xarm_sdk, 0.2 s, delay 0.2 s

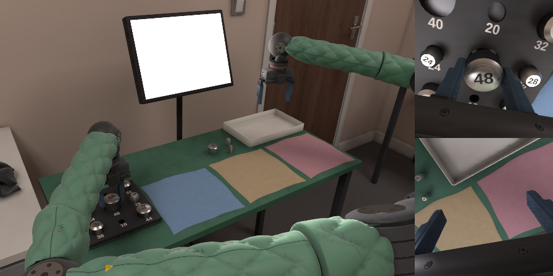R 893 30 202, 0 0 -100, 0 -100 0, 110. L 636 675 50, 0 0 -100, 26 -96 0, 48. Base. Camera -249 696 727, 83 -29 -48, -31 -95 4
right.set_servo_cartesian([892.8, 29.5, 202.1, 179.9, 0.1, 0.0])
right.set_gripper_position(850)
left.set_servo_cartesian([635.5, 674.9, 50.3, 179.9, 0.0, 15.3])
left.set_gripper_position(368)
base.move(0.0, 0.0, 0.0)

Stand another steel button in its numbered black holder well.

right.set_servo_cartesian([892.8, 29.6, 201.9, 179.9, 0.0, 0.0])
left.set_servo_cartesian([635.3, 675.0, 43.2, 180.0, -0.1, 15.3])
left.set_gripper_position(290)
base.move(0.1, 0.0, 0.0)
